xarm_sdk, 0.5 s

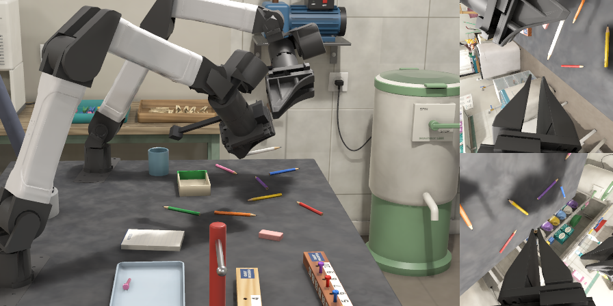R 404 79 113, 35 65 -67, -20 75 63, 5. L 473 145 187, 18 -83 -53, 5 55 -84, 15. Camera 477 -1400 540, -6 96 -28, 100 7 1
right.set_servo_cartesian([404.4, 79.5, 112.8, 136.9, 23.2, 174.9])
right.set_gripper_position(57)
left.set_servo_cartesian([472.8, 144.5, 186.5, -122.3, 8.4, -172.7])
left.set_gripper_position(175)

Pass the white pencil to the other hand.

right.set_servo_cartesian([381.6, 109.5, 97.2, 151.8, 30.4, 195.7])
right.set_gripper_position(4)
left.set_servo_cartesian([474.5, 164.2, 205.5, -117.8, 7.3, -170.2])
